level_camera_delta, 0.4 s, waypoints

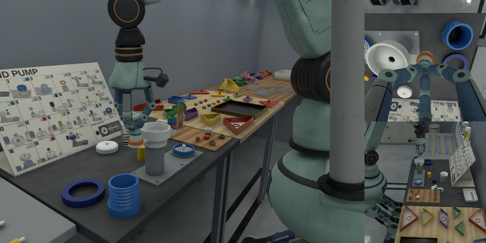R -109 204 589, 3 100 4, -89 5 -46, 11, tips 0 -14 146, 11 7 145, -12 6 146. Base. Camera 376, 1 31 95, 100 -4 0

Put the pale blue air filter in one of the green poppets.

R500500500500500500534t500481500i516509502m484510501
